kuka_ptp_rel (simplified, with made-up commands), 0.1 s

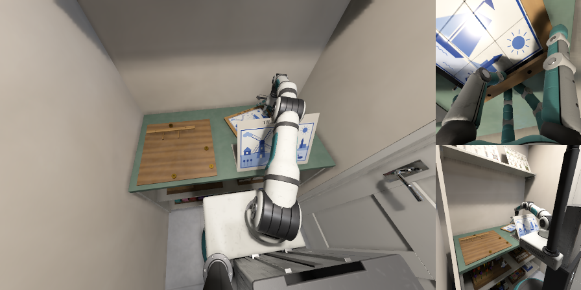R joints 23 69 42 -2 67 51, 742 -297 37, 1 -5 -100, 30 -95 5, 20, tips 0 -19 146, 100 -32 140, 11 14 146, -11 13 146, -100 -32 140. Torso joints 644. Base. Head -8 56. Camera 14 175 778, 55 -7 -83, -13 -99 0

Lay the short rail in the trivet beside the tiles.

GRIP(4.6)
